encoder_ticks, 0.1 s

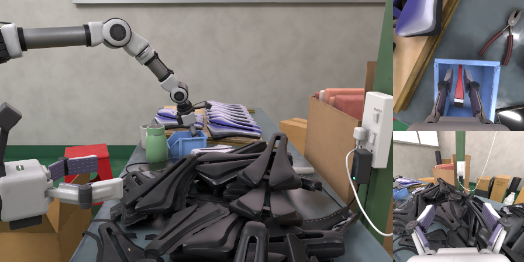R joints 129 51 120 107 -59 -12, 574 -319 268, 83 55 -7, 56 -83 2, 96. L joints 102 26 60 -30 -22 11, 685 547 52, 28 25 -93, 22 -96 -19, 23. Torso joints 664. Camera 704 -741 453, -1 96 -28, 100 1 0
3513,2627,3413,3262,1381,1910,96,3203,2343,2728,1708,1802,2172,23,664

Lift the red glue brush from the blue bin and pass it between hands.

3513,2627,3414,3261,1381,1910,96,3172,2338,2705,1732,1812,2157,23,664
